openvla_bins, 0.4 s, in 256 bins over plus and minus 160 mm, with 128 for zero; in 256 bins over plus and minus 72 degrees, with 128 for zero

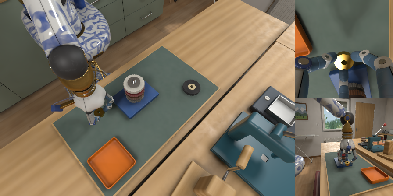R -168 47 562, -2 48 88, 3 -88 48, 30, tips 0 -22 146, 20 11 146, -20 11 146. Base. Camera 1411, 2 -48 -88

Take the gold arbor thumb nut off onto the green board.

127 148 162 128 133 138 26 128 128 128 128 128 128 128 128 128 128 128 128
